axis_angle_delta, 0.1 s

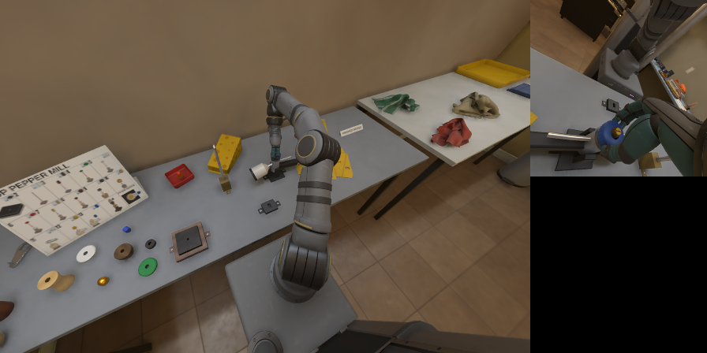R 452 -139 131, 0 0 -100, -84 54 0, 34, tips 13 14 104, 20 61 105, 5 61 105. Base. Head -26 52. Camera 8 125 638, 56 -27 -79, -44 -90 0

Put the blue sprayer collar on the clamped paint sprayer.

position: 0.0 0.0 -0.6; rotation: 0.00 -0.01 1.00 3.3; gripper: 2.0; thumb: 0.1 1.9 -0.4; index: -0.1 -0.9 -0.2; middle: 0.0 -1.1 -0.3
base: 0.0 0.0 0.0
head: 0.1 0.0
